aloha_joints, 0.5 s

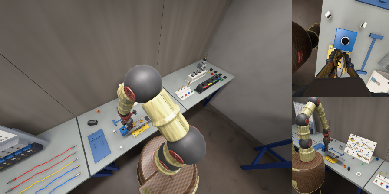R joints -13 0 43 116 0 21 -92, 396 87 978, 0 0 -100, 97 26 0, 16. Torso joints 337. Base. Camera 39 151 1822, 52 -35 -78, -55 -84 0
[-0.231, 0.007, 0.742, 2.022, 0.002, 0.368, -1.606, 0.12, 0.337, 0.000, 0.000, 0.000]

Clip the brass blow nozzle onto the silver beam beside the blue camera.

[-0.228, 0.025, 0.760, 2.015, 0.018, 0.335, -1.625, 0.06, 0.337, 0.000, 0.000, 0.000]
